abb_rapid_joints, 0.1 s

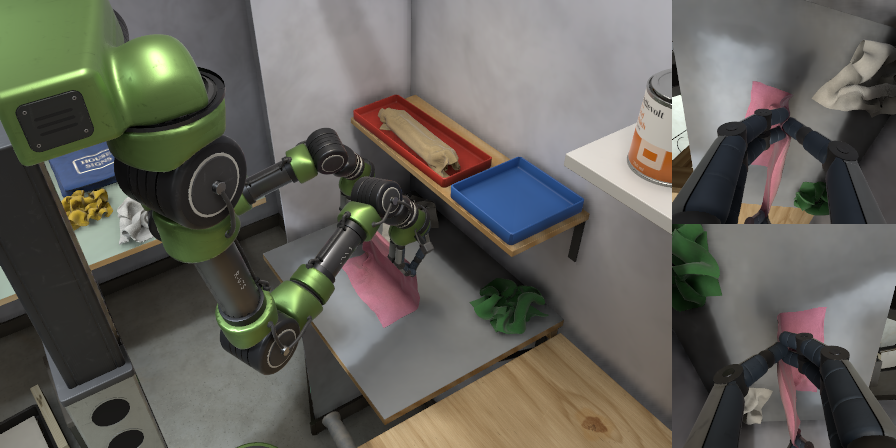R joints -22 4 103 -17 -69 -156, 534 -72 1032, 4 -1 -100, -100 3 -4, 0, tips 0 -5 144, 12 4 146, -12 4 146. L joints -15 2 106 -15 -69 -159, 533 132 1032, 3 0 -100, 99 11 3, 0, tips 0 8 144, 12 -4 146, -12 -4 146. Torso joints 816. Base. Camera -50 -884 1997, 35 68 -64, 86 -50 -7
T_ROB_R: MoveAbsJ [-22.2,4.1,103.4,-17.2,-68.9,-155.6], vmax, fine, tool0;
T_ROB_R: g_MoveTo 0.0;
T_ROB_R: Set_thumb [0.0,-4.6,144.2];
T_ROB_R: Set_index [11.5,3.6,146.5];
T_ROB_R: Set_middle [-11.5,4.0,145.9];
T_ROB_L: MoveAbsJ [-14.7,1.6,106.3,-14.8,-68.5,-158.6], vmax, fine, tool0;
T_ROB_L: g_MoveTo 0.0;
T_ROB_L: Set_thumb [0.0,7.7,144.3];
T_ROB_L: Set_index [11.5,-3.6,145.8];
T_ROB_L: Set_middle [-11.5,-3.7,145.9];
Set_torso [815.9];
Set_base [0.0,0.0,0.0];

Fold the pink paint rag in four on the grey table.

T_ROB_R: MoveAbsJ [-22.0,4.1,103.3,-17.0,-68.5,-155.6], vmax, fine, tool0;
T_ROB_R: Set_thumb [0.0,14.6,133.6];
T_ROB_R: Set_index [11.5,-12.7,138.0];
T_ROB_R: Set_middle [-11.5,-11.5,138.0];
T_ROB_L: MoveAbsJ [-14.7,1.7,106.1,-14.9,-68.4,-158.5], vmax, fine, tool0;
T_ROB_L: Set_thumb [0.0,-11.5,134.5];
T_ROB_L: Set_index [11.5,11.0,138.2];
T_ROB_L: Set_middle [-11.5,10.6,138.7];
Set_base [0.1,-0.1,0.0];
